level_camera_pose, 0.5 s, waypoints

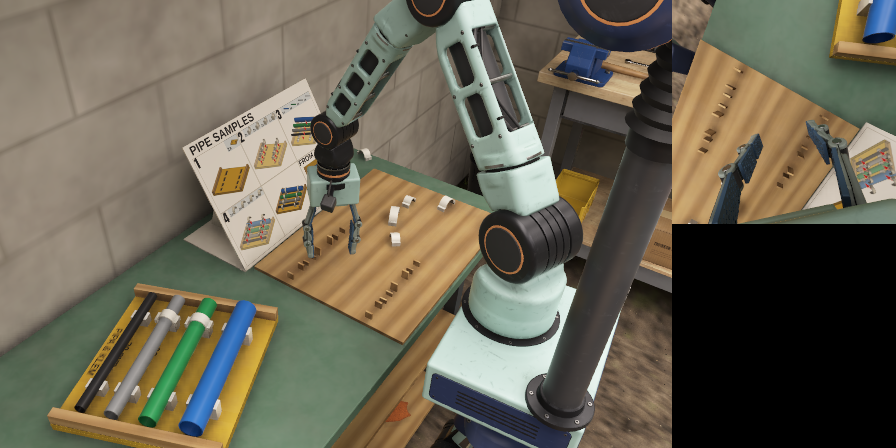R 10 840 1015, 0 100 0, -99 0 -16, 75. Base. Camera 943, 1 61 79, 100 -2 0
R502710504500600500401500484075 B500500500

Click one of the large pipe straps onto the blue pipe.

R548710526500600500407500464075
